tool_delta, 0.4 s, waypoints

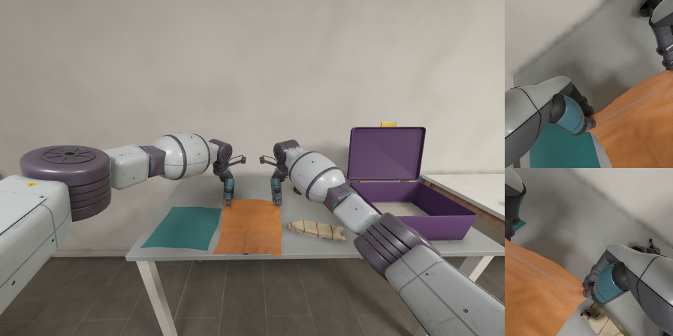R 113 484 705, -1 91 -41, -1 41 91, 0, tips 20 48 153, 29 61 154, 6 60 154. L -110 482 701, 1 91 -42, 0 -42 -91, 0, tips 23 -49 153, 32 -63 155, 6 -58 153. Base. Head 0 24. Camera 1390, 0 41 91, 100 0 0

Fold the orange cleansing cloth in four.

R500501499499500500500t504526490i500482492m501493496 L499498499t502474489i497519492m501506497 B500500500
